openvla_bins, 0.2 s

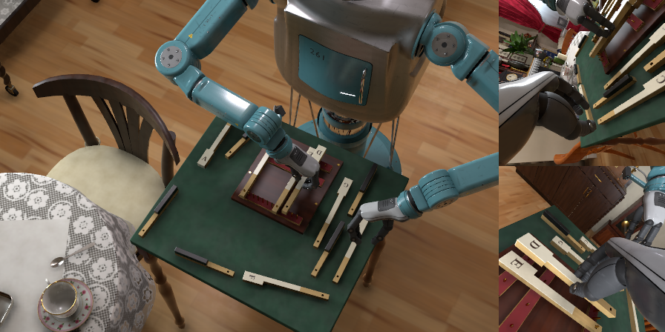R 135 34 1733, 3 48 87, 87 42 -26, 8, tips 14 35 125, 20 58 126, 4 58 126. L 273 168 1602, -15 77 63, 98 21 -2, 21, tips 15 -29 124, 21 -65 125, 4 -65 125. Base. Camera 2406, -4 -49 -87

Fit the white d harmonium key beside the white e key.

128 129 130 127 127 127 0 128 128 128 128 128 128 128 128 128 128 128 128 128 128 128 58 128 128 128 128 128 128 128 128 128 128 128 128
